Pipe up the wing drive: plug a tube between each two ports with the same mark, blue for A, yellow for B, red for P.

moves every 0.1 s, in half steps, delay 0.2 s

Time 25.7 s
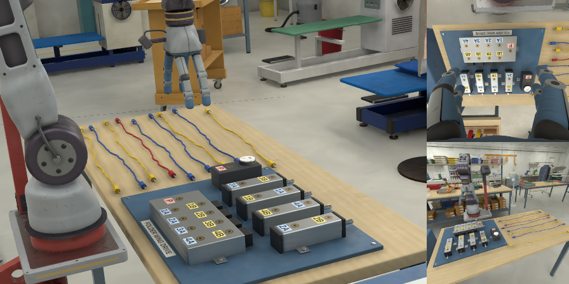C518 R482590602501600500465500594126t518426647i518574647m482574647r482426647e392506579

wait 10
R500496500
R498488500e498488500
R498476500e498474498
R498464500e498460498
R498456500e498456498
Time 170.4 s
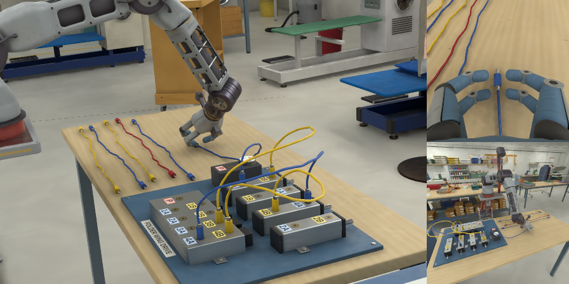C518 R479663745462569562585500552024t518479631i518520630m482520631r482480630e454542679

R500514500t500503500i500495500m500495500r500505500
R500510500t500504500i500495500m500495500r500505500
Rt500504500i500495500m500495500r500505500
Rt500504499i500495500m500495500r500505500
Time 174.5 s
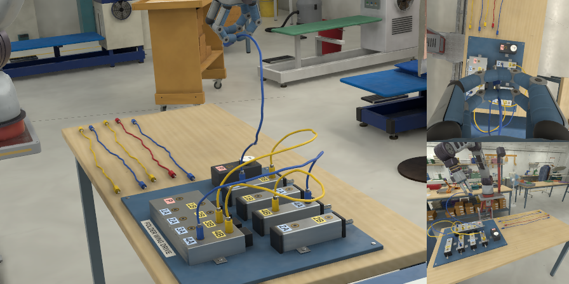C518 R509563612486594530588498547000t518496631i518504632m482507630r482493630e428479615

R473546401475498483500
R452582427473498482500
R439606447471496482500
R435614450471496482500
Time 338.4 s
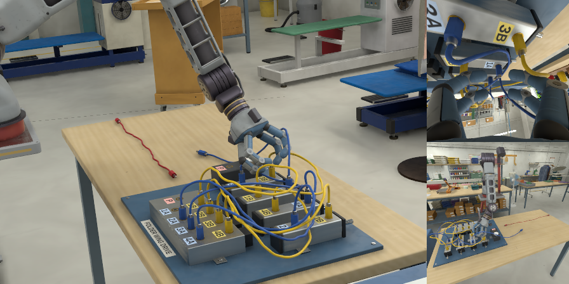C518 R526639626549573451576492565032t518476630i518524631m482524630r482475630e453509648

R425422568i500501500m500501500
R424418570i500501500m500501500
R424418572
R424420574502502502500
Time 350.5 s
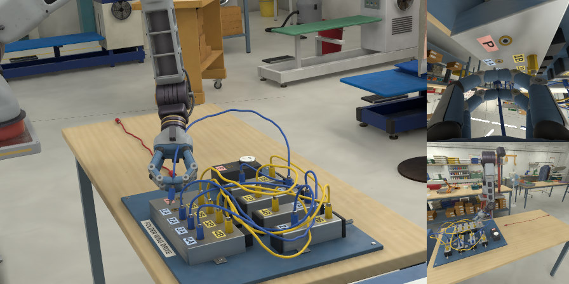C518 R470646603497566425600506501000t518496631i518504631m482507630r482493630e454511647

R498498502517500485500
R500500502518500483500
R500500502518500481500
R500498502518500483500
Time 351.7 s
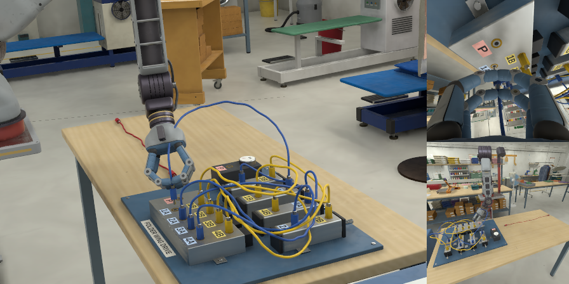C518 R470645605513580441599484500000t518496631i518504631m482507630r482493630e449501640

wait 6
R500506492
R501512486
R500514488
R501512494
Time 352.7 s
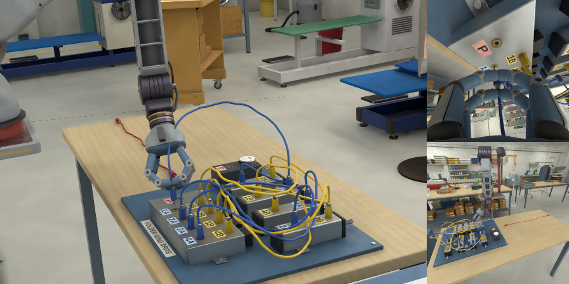C518 R470647603513580441599484500000t518496631i518504631m482507630r482493630e450503639

R501510496
R500510498
hold
R500504502
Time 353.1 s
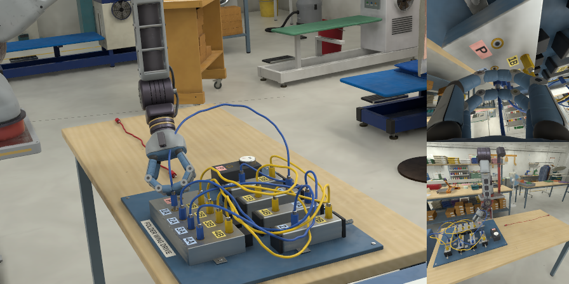C518 R470649602513580441599484500000t518496631i518504631m482507630r482493630e451504638

hold
hold
hold
R500512500
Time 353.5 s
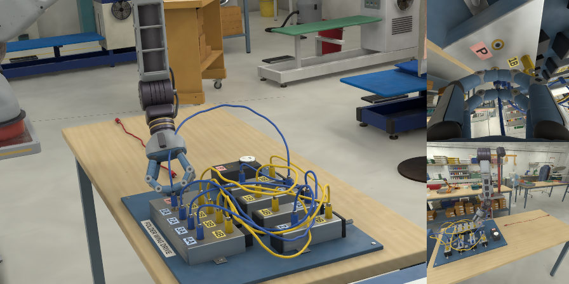C518 R470649603513580441599484500000t518496631i518504631m482507630r482493630e452505639

R500520500
R502526500
R500526500m500467469r500533469
R500530500m500467470r500533470
R500530498m500467471r500533471
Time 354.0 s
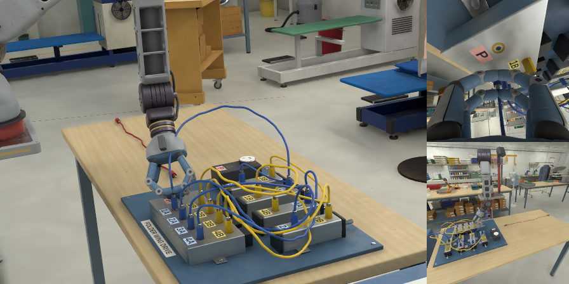C518 R470651603513579440599483500000t518496631i518504631m482508628r482493628e453507639

R502526498502500502500m500467472
R503524496m500467474r500532474
R502510498
R501496504
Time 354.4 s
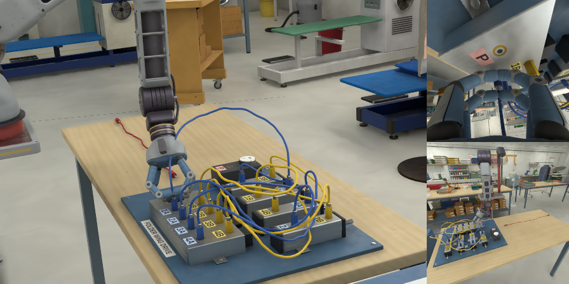C518 R470652602512579440599484500000t518496631i518504631m482508626r482493626e454509639

R501492504m500467473r500532473
R500494502m500467469r500533469
Rm500467468
hold
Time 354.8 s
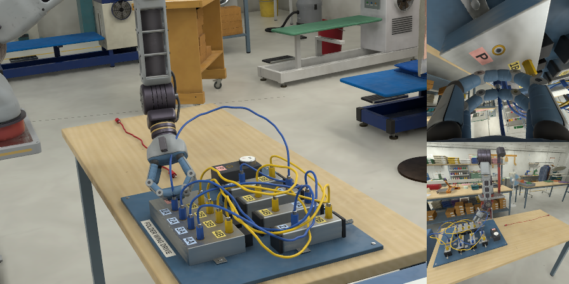C518 R470651603512579441599485500000t518496631i518504631m482507630r482493630e453507639

hold
Rt500521481i500468468m500470472r500530472
Rt500506492i500485485m500486487r500514487
R500500500t500488499i500510497m500508498r500492498
R500498502t500481501i500520500m500516501r500483501
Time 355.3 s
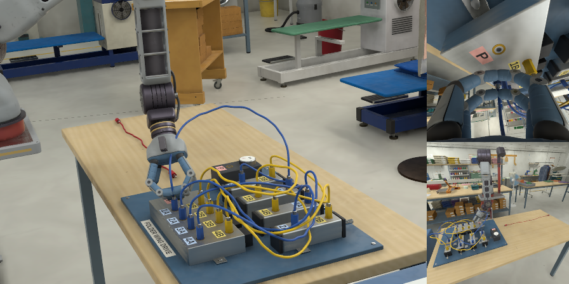C518 R470651603512580441599485500000t518495631i518504631m482507630r482493630e453507639

R497486514m500519502r500481502
R494470529t500491501m500513502r500487502
R492454547m500504500r500496500
R489442561
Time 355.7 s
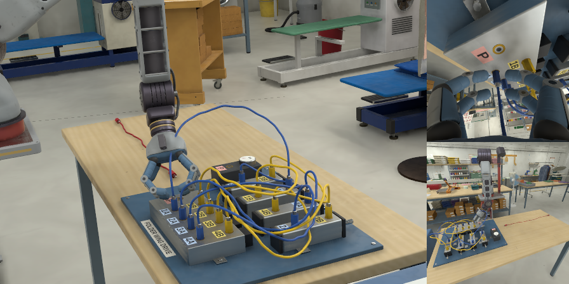C518 R470648605512580441599484500029t518477631i518522631m482524631r482476631e451504641

R487430575r500501500
R483424582m500499500
R482418588
R481418590500500500500
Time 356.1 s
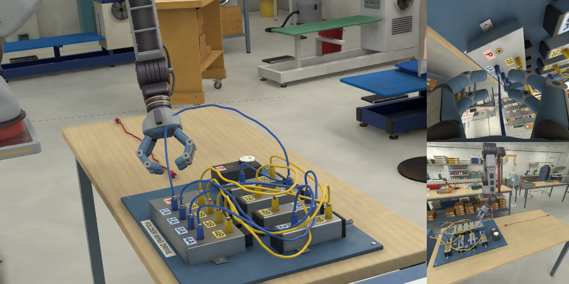C518 R467637618513580441599484500032t518476631i518524631m482525630r482475631e443496649

R482422586
R484430578
R487442565
R489452553
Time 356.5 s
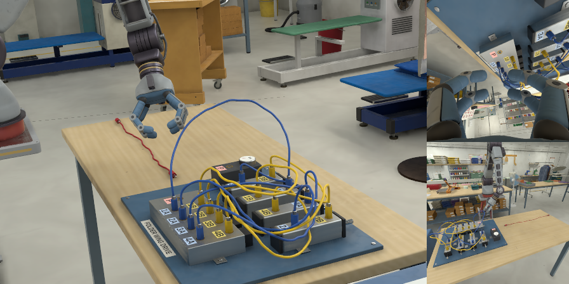C518 R464620636513580441599484500032t518476631i518524631m482524630r482476631e427483658

R492466537
R495478525
R500490512
hold
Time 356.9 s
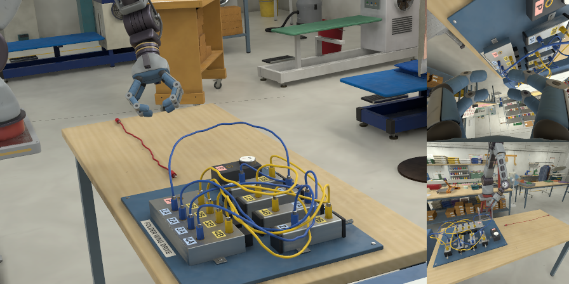C518 R461611646513580441599484500032t518476631i518524631m482524630r482476631e416476661

R500498500
hold
hold
hold
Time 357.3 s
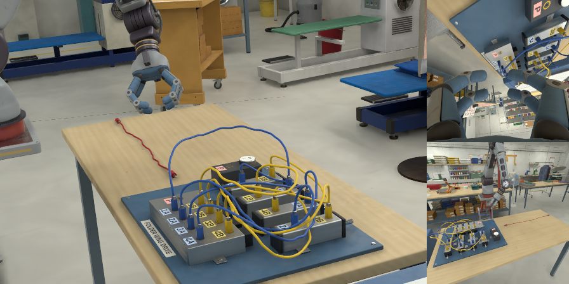C518 R461610647513580441599484500032t518476631i518524631m482524630r482476631e416476661

hold
hold
hold
hold
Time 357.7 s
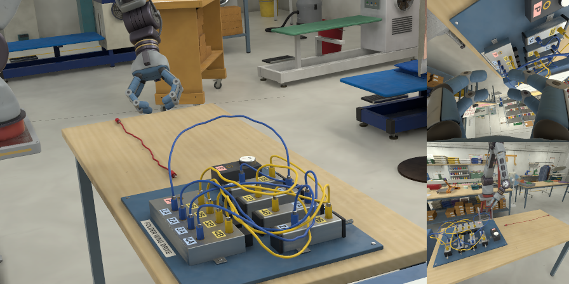C518 R461610647513580441599484500032t518476631i518524631m482524630r482476631e416476661

hold
hold
hold
hold
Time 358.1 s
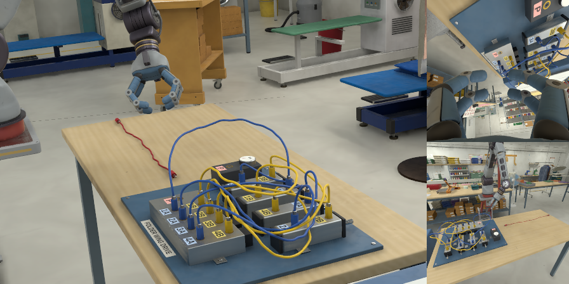C518 R461610647513580441599484500032t518476631i518524631m482524630r482476631e416476661

hold
hold
R499506506496488507500
R495512513494476517500
R493522523492460529500
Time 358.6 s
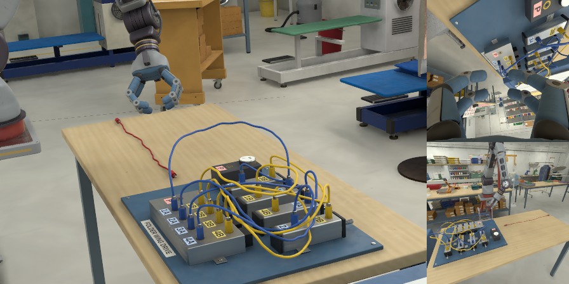C518 R461610647513580441599484500032t518476631i518524631m482524630r482476631e416476661

R490528529488448538500
R489534534485438544500
R489534534484436548500
R489536534486434550500
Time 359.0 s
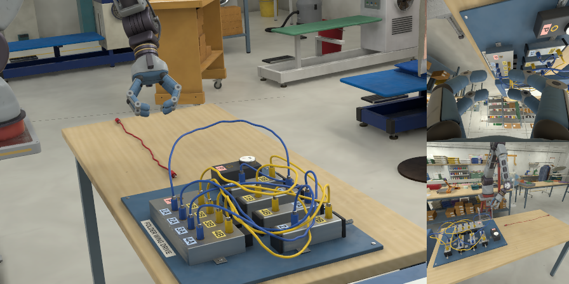C518 R460615652514578439595508531032t518476631i518524631m482524630r482476631e418481668

R491538533485434552500
R491536533483434552500
R494534531484436550500
R496528532484436550500
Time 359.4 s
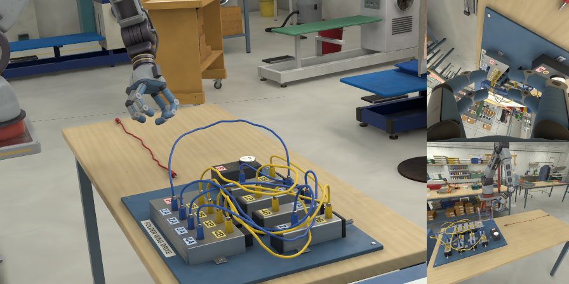C518 R458622659515576437562542566032t518476631i518524631m482524630r482476631e421487677

R498522530483436552500
R500514531481436553500
R500508531481436553500
R502502531481436553500
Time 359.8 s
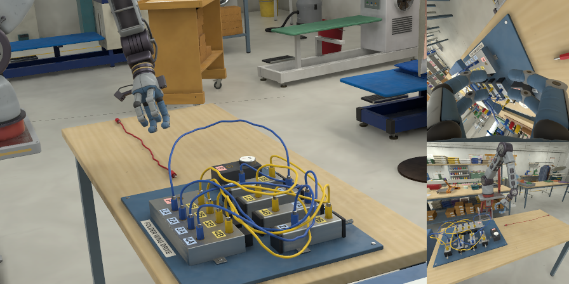C518 R457627664517575436516562577032t518476631i518524631m482524630r482476631e421492682

R504500531481438553500
R506504530481440551500
R506512532482444549500
R508522530482448545500
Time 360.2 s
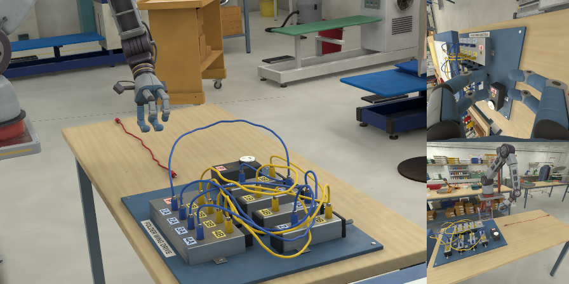C518 R457628671519573434458567561032t518476631i518524631m482524630r482476631e420495687

R508532528485452544500
R508540528485454542500
R508546528486456538500
R507552524486460536500
